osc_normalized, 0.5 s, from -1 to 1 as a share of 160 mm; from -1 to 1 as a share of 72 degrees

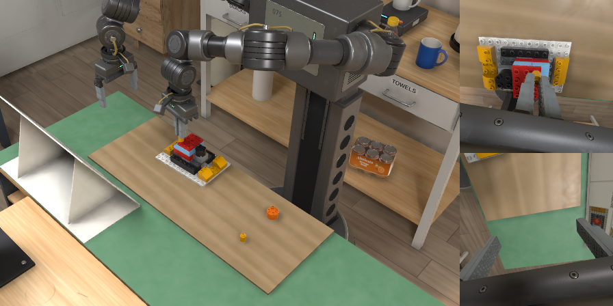R 560 -290 190, 0 0 -100, 100 9 0, 110. L 496 -91 126, 0 0 -100, -8 -100 0, 8. Base. Camera 1321 879 1172, -55 -51 -66, -70 71 3

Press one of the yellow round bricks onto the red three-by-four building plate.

[0.000, 0.000, 0.000, 0.000, 0.000, 0.000, -1.00, 0.004, -0.006, -0.064, 0.000, 0.000, 0.000, 1.00, 0.000, 0.000, 0.000]
